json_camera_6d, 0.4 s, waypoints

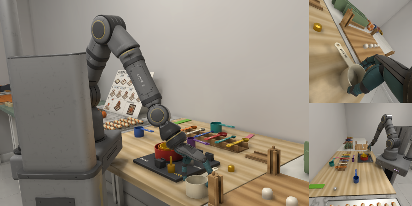R 123 223 922, 6 98 19, 87 4 -49, 60, tips 13 3 105, 18 76 105, 3 75 105. Base. Camera 444, -6 -98 -19
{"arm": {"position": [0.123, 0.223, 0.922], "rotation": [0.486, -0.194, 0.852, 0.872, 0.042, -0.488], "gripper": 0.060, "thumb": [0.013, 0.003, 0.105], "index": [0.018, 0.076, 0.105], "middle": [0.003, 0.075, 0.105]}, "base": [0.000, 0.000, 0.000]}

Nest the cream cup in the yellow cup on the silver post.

{"arm": {"position": [0.121, 0.189, 0.916], "rotation": [0.486, -0.194, 0.852, 0.872, 0.041, -0.488], "gripper": 0.045, "thumb": [0.014, 0.017, 0.104], "index": [0.018, 0.067, 0.105], "middle": [0.003, 0.070, 0.105]}, "base": [0.000, 0.000, 0.000]}
